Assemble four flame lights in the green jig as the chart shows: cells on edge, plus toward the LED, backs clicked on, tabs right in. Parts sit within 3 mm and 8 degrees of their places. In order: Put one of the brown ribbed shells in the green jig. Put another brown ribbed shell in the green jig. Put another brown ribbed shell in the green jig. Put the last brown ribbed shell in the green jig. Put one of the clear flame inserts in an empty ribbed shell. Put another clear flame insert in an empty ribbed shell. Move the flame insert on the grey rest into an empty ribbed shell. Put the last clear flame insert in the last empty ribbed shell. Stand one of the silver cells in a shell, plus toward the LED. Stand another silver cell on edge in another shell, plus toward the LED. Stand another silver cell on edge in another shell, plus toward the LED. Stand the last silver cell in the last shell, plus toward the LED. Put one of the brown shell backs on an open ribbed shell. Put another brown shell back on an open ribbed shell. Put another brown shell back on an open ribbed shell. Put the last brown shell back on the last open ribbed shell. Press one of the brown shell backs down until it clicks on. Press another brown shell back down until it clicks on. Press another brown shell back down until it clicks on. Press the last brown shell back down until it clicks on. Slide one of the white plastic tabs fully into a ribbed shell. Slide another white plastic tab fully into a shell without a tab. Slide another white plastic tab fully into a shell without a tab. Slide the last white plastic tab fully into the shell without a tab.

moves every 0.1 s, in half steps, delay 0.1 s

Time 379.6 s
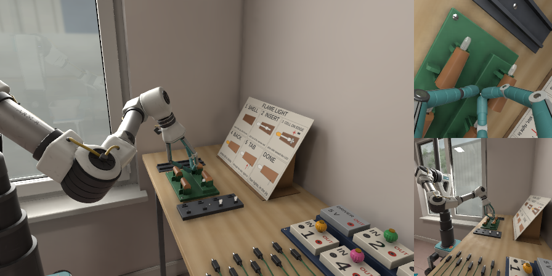C519 R482609485538591519584458535004t500487699i505501696m494502697e433564385

hold
hold
hold
R498498502500498500500m501500500
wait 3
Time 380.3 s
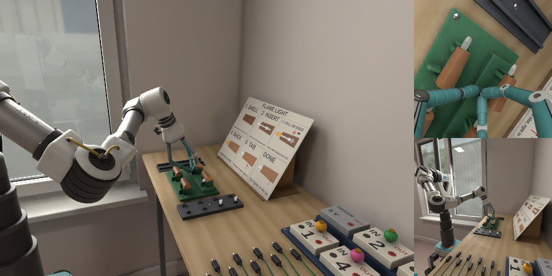C519 R482609485538591520583458536004t500487699i505501696m494502697e433564385

R498498500500498500500m502501499
hold
hold
R498498500498498498500m501500500
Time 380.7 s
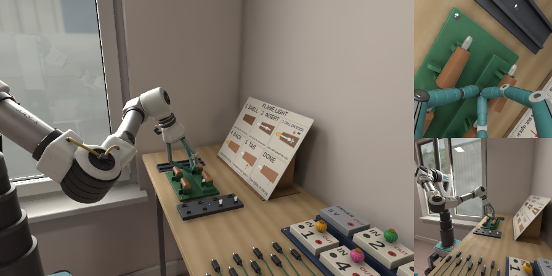C519 R482609485537591520583458536004t500487699i505501696m494502697e433564385

hold
R498498502500498500500
R498498502500498500500
hold
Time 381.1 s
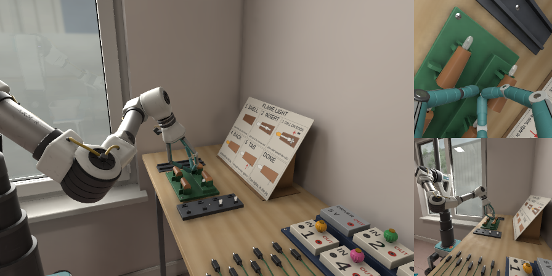C519 R482608485537591520583458537004t500487699i504501696m493502697e433564385

R498498500500498500500i498500500
R498498500500498500500m502500500
hold
R498500500500498500500
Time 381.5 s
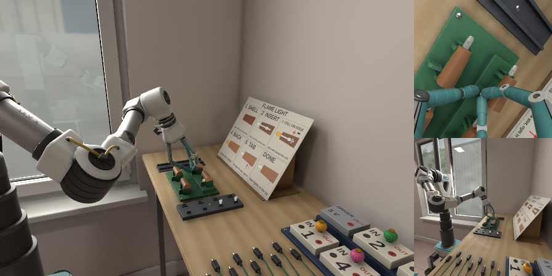C519 R482608485537591521582458538004t500487699i504501697m494502697e433564384

hold
R498500500500498500500
hold
R500498502500498500500
